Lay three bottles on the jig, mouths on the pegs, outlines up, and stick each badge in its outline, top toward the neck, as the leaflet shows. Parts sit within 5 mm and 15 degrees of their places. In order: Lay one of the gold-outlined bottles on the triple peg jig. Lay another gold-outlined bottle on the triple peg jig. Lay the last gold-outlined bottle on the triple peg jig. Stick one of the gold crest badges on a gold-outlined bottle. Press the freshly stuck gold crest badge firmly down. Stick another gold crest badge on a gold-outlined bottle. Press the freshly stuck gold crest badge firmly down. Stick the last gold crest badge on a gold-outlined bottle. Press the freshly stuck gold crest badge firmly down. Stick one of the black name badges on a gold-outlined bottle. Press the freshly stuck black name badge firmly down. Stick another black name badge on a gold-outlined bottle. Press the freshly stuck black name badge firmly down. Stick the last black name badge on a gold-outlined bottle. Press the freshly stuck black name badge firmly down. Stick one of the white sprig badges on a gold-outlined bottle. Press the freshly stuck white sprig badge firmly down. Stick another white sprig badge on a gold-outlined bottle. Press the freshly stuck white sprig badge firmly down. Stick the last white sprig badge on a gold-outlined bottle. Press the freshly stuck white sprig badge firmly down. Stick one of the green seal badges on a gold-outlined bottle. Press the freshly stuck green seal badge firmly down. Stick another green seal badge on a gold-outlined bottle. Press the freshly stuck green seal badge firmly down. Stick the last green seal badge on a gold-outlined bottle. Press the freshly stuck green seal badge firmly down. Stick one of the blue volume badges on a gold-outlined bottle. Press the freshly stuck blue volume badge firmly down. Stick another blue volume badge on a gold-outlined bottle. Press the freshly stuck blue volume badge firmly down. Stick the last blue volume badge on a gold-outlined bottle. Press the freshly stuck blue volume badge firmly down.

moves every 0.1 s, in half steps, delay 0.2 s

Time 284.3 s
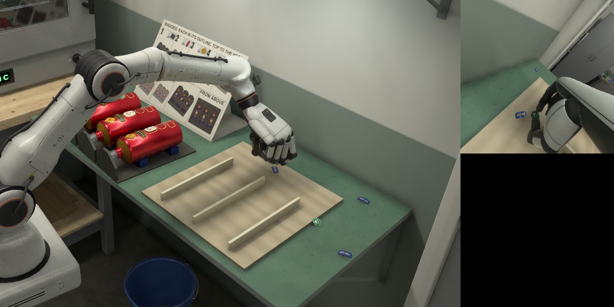C533 R551727582502600499585498447007t525546655i525586656m509563596r486558586l469557578e437640533

B527456500
B522465500
B517474500
B510484500
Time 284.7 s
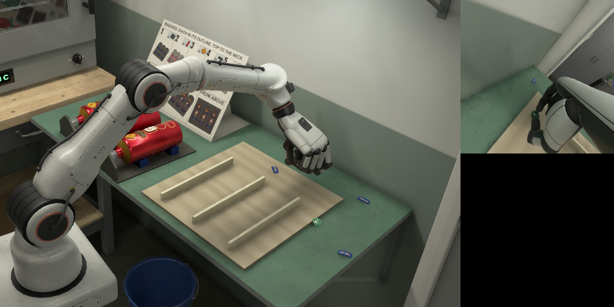C533 R574727573501600499585499447007t525546655i525586656m509563596r486558586l469557578e461640524

R496498500499500498500
hold
hold
hold
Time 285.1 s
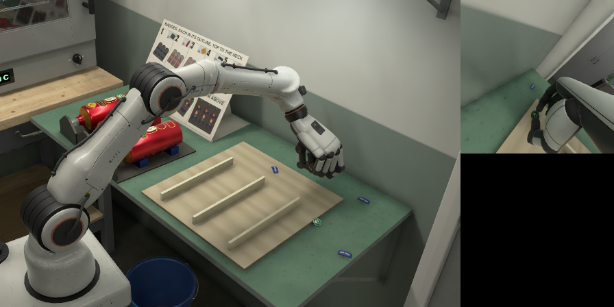C533 R580727570501600499585498447007t525546655i525586656m509563596r486558586l469557578e469640521

hold
hold
R481492507
R461486516499496503500
